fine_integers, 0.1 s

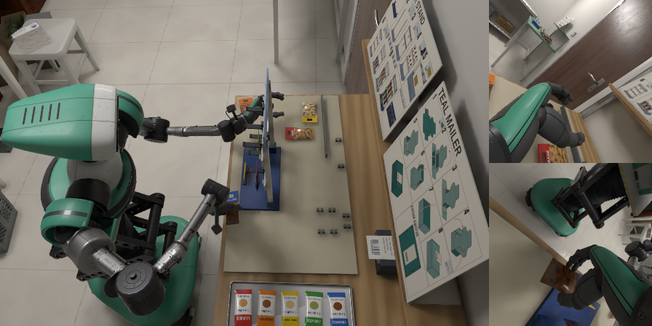R 458 -39 882, 52 30 -80, -85 14 -51, 52, tips 15 11 124, 24 77 125, 7 78 125, -10 42 56, -22 41 51. L 624 365 939, 100 1 0, 1 -100 -2, 65, tips 15 -6 124, 24 -86 125, 6 -87 125, -10 -41 66, -21 -39 59. Base. Camera 627 -689 2079, -9 57 -82, 100 5 -7
45835,-3896,88160,-17240,18129,-1980,5154,1504,1098,12449,2358,7734,12536,657,7770,12532,-1001,4194,5634,-2184,4149,5135,62396,36453,93921,-22042,97,-22136,6547,1514,-616,12430,2371,-8648,12537,634,-8678,12497,-1002,-4056,6580,-2119,-3893,5937,0,0,0

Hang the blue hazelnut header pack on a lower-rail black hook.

45148,-2263,88831,-15323,18262,-2130,3652,1581,2381,12355,2281,7095,12515,637,7274,12418,-1049,4145,5635,-2112,4069,5202,62397,36449,93949,-22040,96,-22136,6524,1541,-669,12434,2368,-8666,12537,630,-8682,12493,-1000,-4040,6492,-2084,-3898,5951,2,0,0
